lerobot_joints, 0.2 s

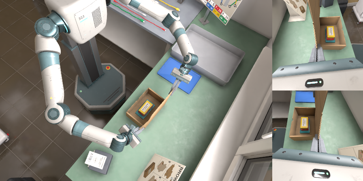R joints 64 39 -69 65 110 -67 -69, 734 -207 969, 7 67 -74, 99 -12 -1, 2. L joints 57 33 -60 77 93 -64 -50, 720 107 969, 12 -67 -73, -98 -19 1, 2. Torso joints 827. Base. Camera 851 -450 2123, -25 32 -91, 74 67 4
{"right_j1.pos": 64.0, "right_j2.pos": 38.9, "right_j3.pos": -68.5, "right_j4.pos": 65.2, "right_j5.pos": 109.9, "right_j6.pos": -67.2, "right_j7.pos": -69.5, "right_grip.pos": 2, "left_j1.pos": 57.5, "left_j2.pos": 33.4, "left_j3.pos": -59.8, "left_j4.pos": 76.9, "left_j5.pos": 93.4, "left_j6.pos": -63.6, "left_j7.pos": -49.8, "left_grip.pos": 2, "t1.pos": 827.4, "forward.pos": 0.0, "left.pos": 0.0, "turn_left.pos": 0.0}

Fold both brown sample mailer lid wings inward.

{"right_j1.pos": 61.8, "right_j2.pos": 45.5, "right_j3.pos": -71.7, "right_j4.pos": 82.3, "right_j5.pos": 99.0, "right_j6.pos": -51.3, "right_j7.pos": -42.8, "right_grip.pos": 0, "left_j1.pos": 54.5, "left_j2.pos": 37.3, "left_j3.pos": -62.1, "left_j4.pos": 91.2, "left_j5.pos": 76.5, "left_j6.pos": -54.4, "left_j7.pos": -19.9, "left_grip.pos": 0, "t1.pos": 826.5, "forward.pos": 0.1, "left.pos": 0.0, "turn_left.pos": 0.0}
